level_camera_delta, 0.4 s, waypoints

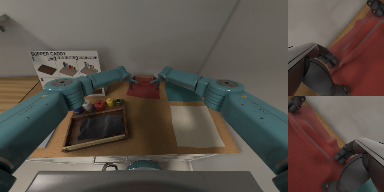R 96 543 533, -1 100 1, -14 -2 99, 58, tips 15 14 124, 21 87 124, 4 87 124. L -92 542 534, 0 100 2, -14 2 -99, 59, tips 15 -14 125, 21 -88 124, 5 -88 124. Base. Head 0 52. Camera 1357, 0 79 62, 100 0 0

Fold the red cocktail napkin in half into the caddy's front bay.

R500503493500500500505t500491501i500497501m500497501 L500503492500500500501t501506499i500505502m499505502 B500500500 E499500
